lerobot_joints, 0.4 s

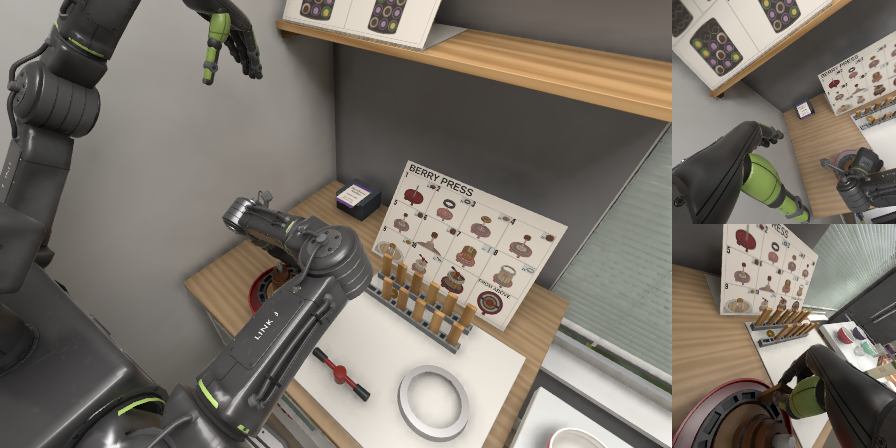R joints 102 5 -109 93 80 -105 145, 472 -45 1000, 2 -3 -100, 49 -87 4, 0, tips 16 37 124, 16 59 125, 7 45 63, -10 43 56, -22 42 51. L joints 137 3 -86 29 96 -113 33, 500 94 1439, -22 -3 -97, -97 -9 23, 96, tips 15 12 123, 21 -106 124, 4 -106 125, -13 -107 122, -28 -104 102. Torso joints 459. Base. Camera 107 -417 1651, 58 43 -69, 58 -81 -2
{"right_j1.pos": 102.2, "right_j2.pos": 5.5, "right_j3.pos": -108.7, "right_j4.pos": 93.2, "right_j5.pos": 79.5, "right_j6.pos": -104.8, "right_j7.pos": 145.5, "right_grip.pos": 0, "right_thumb_x.pos": 15.6, "right_thumb_y.pos": 36.6, "right_thumb_z.pos": 124.4, "right_index_x.pos": 15.8, "right_index_y.pos": 58.8, "right_index_z.pos": 125.4, "right_middle_x.pos": 6.6, "right_middle_y.pos": 45.3, "right_middle_z.pos": 62.6, "right_ring_x.pos": -10.5, "right_ring_y.pos": 42.5, "right_ring_z.pos": 56.1, "right_little_x.pos": -22.1, "right_little_y.pos": 42.2, "right_little_z.pos": 50.9, "left_j1.pos": 136.9, "left_j2.pos": 3.1, "left_j3.pos": -86.0, "left_j4.pos": 29.3, "left_j5.pos": 95.7, "left_j6.pos": -113.0, "left_j7.pos": 32.8, "left_grip.pos": 100, "left_thumb_x.pos": 15.1, "left_thumb_y.pos": 12.0, "left_thumb_z.pos": 123.1, "left_index_x.pos": 21.1, "left_index_y.pos": -105.6, "left_index_z.pos": 124.2, "left_middle_x.pos": 4.0, "left_middle_y.pos": -106.2, "left_middle_z.pos": 125.3, "left_ring_x.pos": -12.5, "left_ring_y.pos": -106.9, "left_ring_z.pos": 121.5, "left_little_x.pos": -28.1, "left_little_y.pos": -104.4, "left_little_z.pos": 102.2, "t1.pos": 458.8, "forward.pos": 0.0, "left.pos": 0.0, "turn_left.pos": 0.0}

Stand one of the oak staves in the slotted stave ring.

{"right_j1.pos": 102.2, "right_j2.pos": 5.5, "right_j3.pos": -108.7, "right_j4.pos": 93.2, "right_j5.pos": 79.5, "right_j6.pos": -104.9, "right_j7.pos": 145.5, "right_grip.pos": 11, "right_thumb_x.pos": 15.5, "right_thumb_y.pos": 27.7, "right_thumb_z.pos": 124.4, "right_index_x.pos": 14.9, "right_index_y.pos": 64.2, "right_index_z.pos": 125.4, "right_middle_x.pos": 6.6, "right_middle_y.pos": 44.3, "right_middle_z.pos": 65.7, "right_ring_x.pos": -10.5, "right_ring_y.pos": 41.5, "right_ring_z.pos": 60.1, "right_little_x.pos": -21.1, "right_little_y.pos": 39.2, "right_little_z.pos": 54.9, "left_j1.pos": 136.9, "left_j2.pos": 3.1, "left_j3.pos": -85.9, "left_j4.pos": 29.3, "left_j5.pos": 95.7, "left_j6.pos": -113.0, "left_j7.pos": 32.8, "left_grip.pos": 100, "left_thumb_x.pos": 15.0, "left_thumb_y.pos": 12.0, "left_thumb_z.pos": 123.1, "left_index_x.pos": 21.1, "left_index_y.pos": -105.6, "left_index_z.pos": 124.2, "left_middle_x.pos": 4.0, "left_middle_y.pos": -106.2, "left_middle_z.pos": 125.3, "left_ring_x.pos": -12.6, "left_ring_y.pos": -106.9, "left_ring_z.pos": 121.5, "left_little_x.pos": -28.2, "left_little_y.pos": -104.3, "left_little_z.pos": 102.2, "t1.pos": 458.8, "forward.pos": 0.0, "left.pos": -0.1, "turn_left.pos": 0.0}
